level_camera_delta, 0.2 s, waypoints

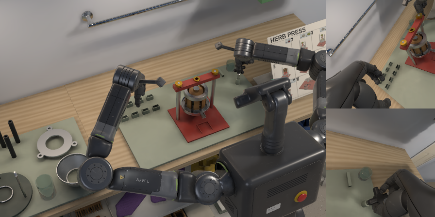R 318 1330 1435, -1 100 0, 34 0 94, 9, tips 15 29 125, 15 61 125, 6 44 63, -10 42 56, -22 42 51. L -92 1150 1091, 0 100 0, -9 0 -100, 40, tips 15 -19 124, 24 -74 125, 6 -75 125, -10 -40 66, -22 -39 59. Base. Camera 1434, -1 74 67, 100 1 0

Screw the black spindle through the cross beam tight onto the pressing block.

R495454497500499499491t501515496i502486496m500501499r500501500l501500500 L500500500t501499500i500500500m500499500r500500500l500500500 B500500500
